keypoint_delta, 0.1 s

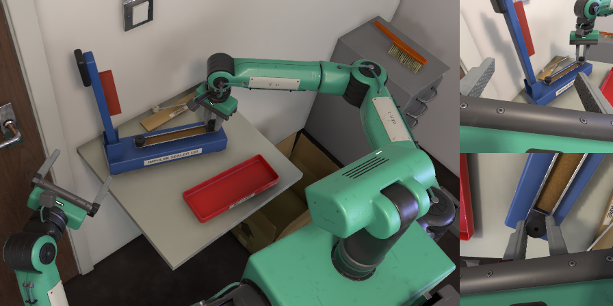R 91 1122 926, 0 100 0, -82 0 57, 25. L -201 923 607, 28 7 96, 91 31 -28, 110. Base. Camera 1216, 10 80 59, 99 -12 0

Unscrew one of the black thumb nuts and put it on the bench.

R501500500497500522501500478 L500500500500500500500500500 B500500500
